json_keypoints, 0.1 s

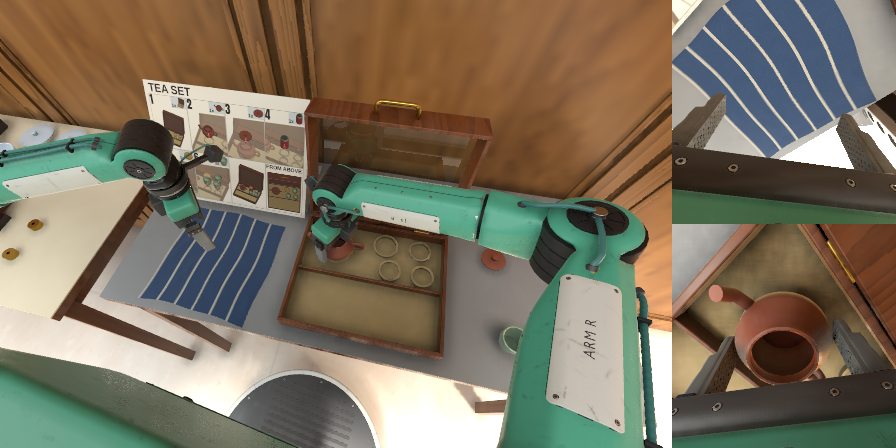R 522 16 845, -2 1 -100, 91 -41 -2, 92. L 420 283 963, -1 -1 -100, -67 -74 1, 110. Base. Camera 193 -109 1507, 49 19 -85, 32 -95 -2
{"right": {"points": [523.9, 15.1, 965.1, 471.0, 38.7, 846.1, 573.1, -6.9, 844.2]}, "left": {"points": [421.2, 283.9, 1083.1, 376.7, 234.4, 964.0, 463.9, 330.9, 962.3]}, "base": [0.0, 0.0, 0.000]}

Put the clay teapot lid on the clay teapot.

{"right": {"points": [524.0, 15.3, 971.3, 471.1, 38.9, 852.2, 573.3, -6.6, 850.3]}, "left": {"points": [421.0, 283.8, 1083.4, 376.5, 234.3, 964.2, 463.7, 330.7, 962.6]}, "base": [0.1, 0.2, 0.000]}
